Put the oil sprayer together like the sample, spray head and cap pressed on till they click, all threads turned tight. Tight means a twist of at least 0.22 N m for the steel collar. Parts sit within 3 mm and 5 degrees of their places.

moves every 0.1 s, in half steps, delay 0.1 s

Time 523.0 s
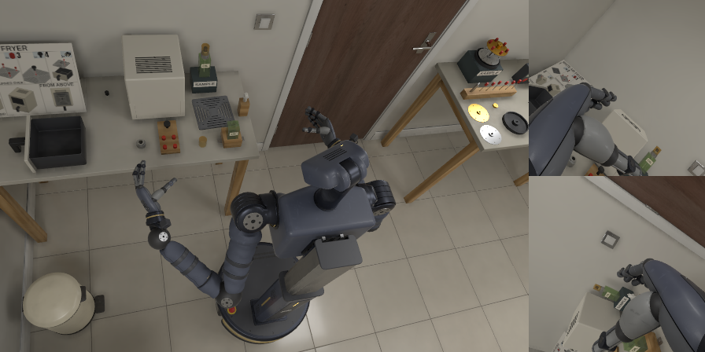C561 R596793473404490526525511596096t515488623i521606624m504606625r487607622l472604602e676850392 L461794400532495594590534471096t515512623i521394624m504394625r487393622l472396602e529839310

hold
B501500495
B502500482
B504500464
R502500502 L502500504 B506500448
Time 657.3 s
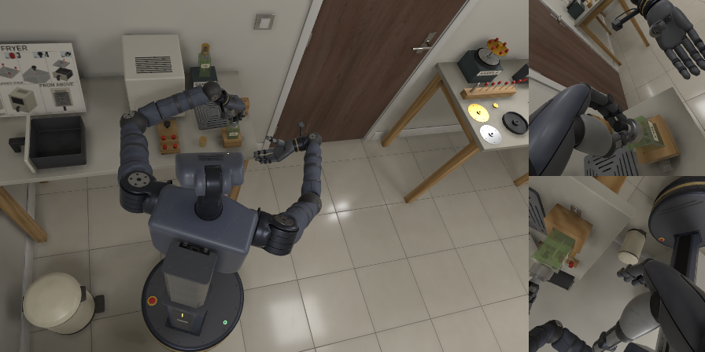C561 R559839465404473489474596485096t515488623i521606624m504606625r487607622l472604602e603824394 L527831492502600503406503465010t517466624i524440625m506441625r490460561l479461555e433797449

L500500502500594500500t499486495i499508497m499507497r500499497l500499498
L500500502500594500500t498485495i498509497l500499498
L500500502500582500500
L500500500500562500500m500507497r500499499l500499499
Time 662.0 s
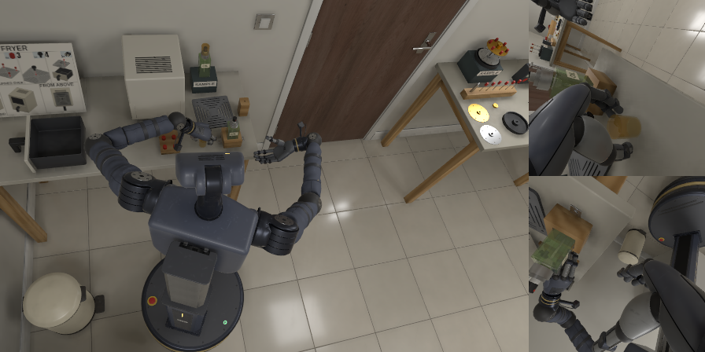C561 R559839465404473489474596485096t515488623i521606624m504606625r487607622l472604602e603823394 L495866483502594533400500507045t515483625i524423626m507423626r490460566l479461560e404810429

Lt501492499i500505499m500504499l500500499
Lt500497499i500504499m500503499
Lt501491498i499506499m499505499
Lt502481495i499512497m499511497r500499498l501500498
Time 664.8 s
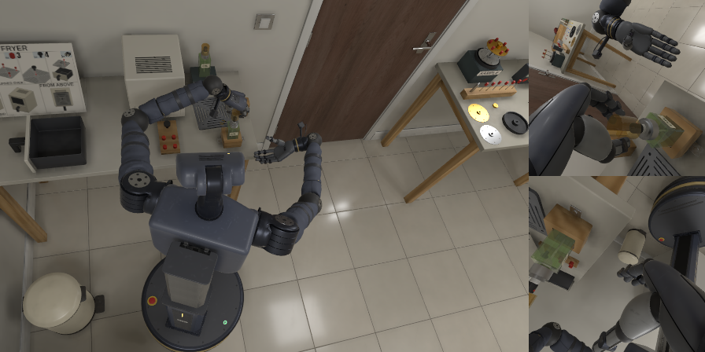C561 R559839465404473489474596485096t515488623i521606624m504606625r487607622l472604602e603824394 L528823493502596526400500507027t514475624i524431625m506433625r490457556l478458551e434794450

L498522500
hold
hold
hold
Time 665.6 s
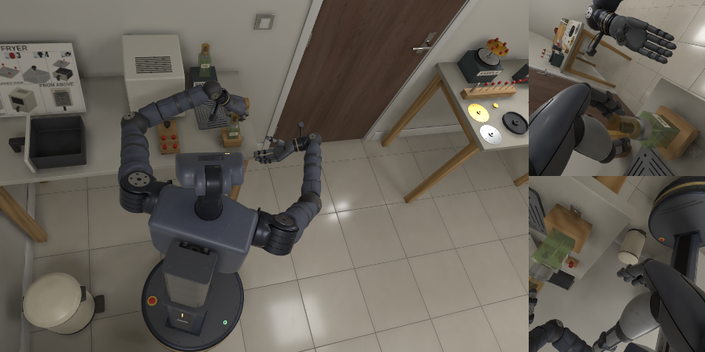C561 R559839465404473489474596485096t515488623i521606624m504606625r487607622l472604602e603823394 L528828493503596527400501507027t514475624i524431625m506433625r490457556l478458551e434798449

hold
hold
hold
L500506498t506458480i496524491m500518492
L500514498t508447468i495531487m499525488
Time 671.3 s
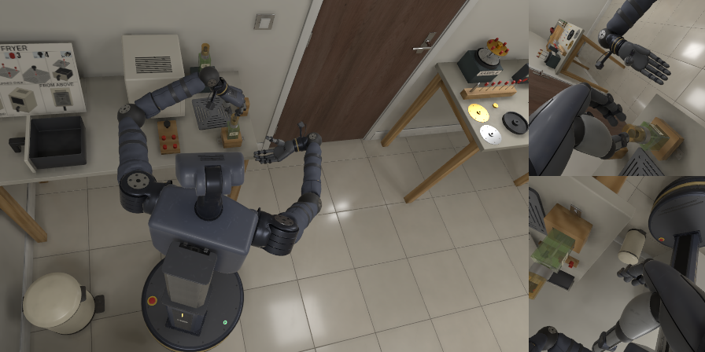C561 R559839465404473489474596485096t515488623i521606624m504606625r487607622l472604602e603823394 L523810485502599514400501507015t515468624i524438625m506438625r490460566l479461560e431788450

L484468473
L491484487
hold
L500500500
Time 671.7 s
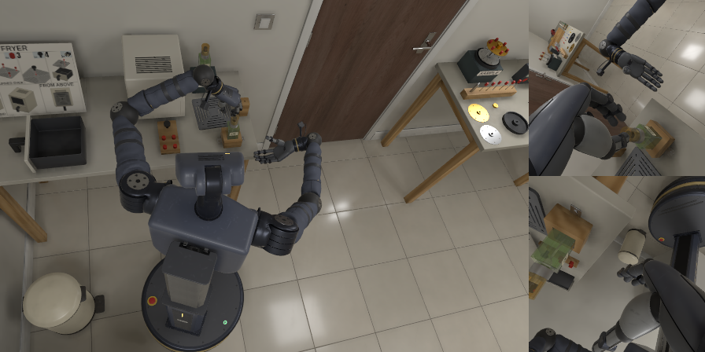C561 R559839465404473489474596485096t515488623i521606624m504606625r487607622l472604602e603823394 L518801477502599514400501507016t515469624i524438625m506437625r490460566l479461560e427785449

hold
hold
hold
hold
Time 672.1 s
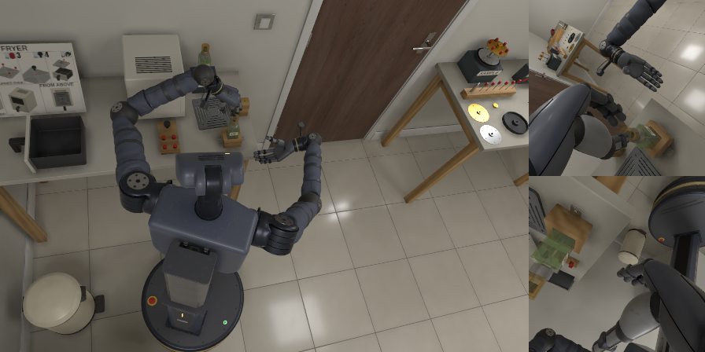C561 R559839465404473489474596485096t515488623i521606624m504606625r487607622l472604602e603823394 L518801477501599514400500507016t515469624i524438625m506437625r490460566l479461560e427785449

hold
hold
hold
hold
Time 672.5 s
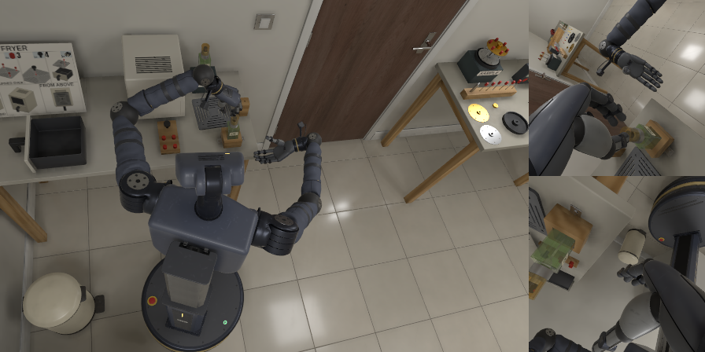C561 R559839465404473489474596485096t515488623i521606624m504606625r487607622l472604602e603823394 L518801477501599514400500507016t515469624i524438625m506437625r490460566l479461560e427785449

hold
hold
hold
hold
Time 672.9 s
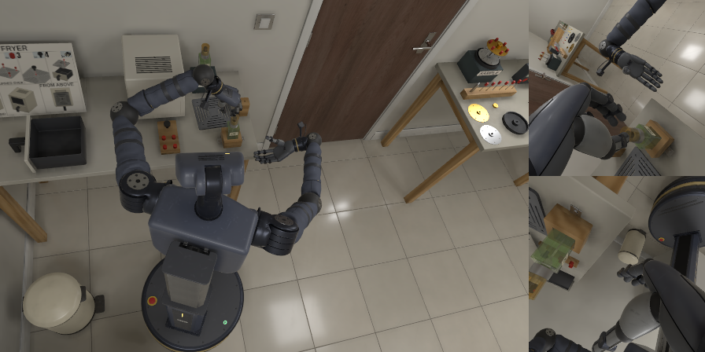C561 R559839465404473489474596485096t515488623i521606624m504606625r487607622l472604602e603823394 L518801477501599514400500507016t515469624i524438625m506437625r490460566l479461560e427785449

done
